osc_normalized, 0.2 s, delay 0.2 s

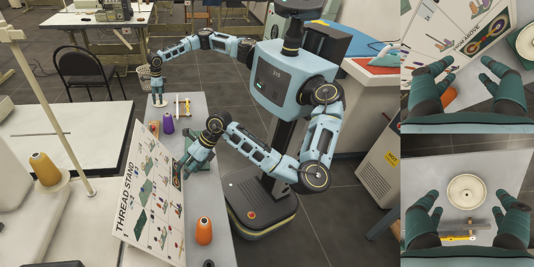R 460 -500 51, 0 0 -100, -40 -92 0, 99, tips 18 -58 131, 19 58 131, -19 58 131, -19 -57 131. L 542 140 131, 47 -9 -88, -79 -49 -37, 46, tips 19 31 131, 19 -31 131, -19 -31 131, -19 31 131. Base. Camera 725 631 754, -32 -68 -66, -91 42 1

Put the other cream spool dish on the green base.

[0.001, 0.001, -0.112, 0.000, 0.000, 0.000, -0.79, 0.000, 0.000, 0.000, 0.000, 0.000, 0.000, 0.000, 0.000, 0.000, 0.000, 0.000, 0.000, 0.000, 0.000, 0.000, 0.000, 0.000, 0.000, 0.18, 0.000, 0.000, 0.000, 0.000, 0.000, 0.000, 0.000, 0.000, 0.000, 0.000, 0.000, 0.000, 0.000, 0.000, 0.000]
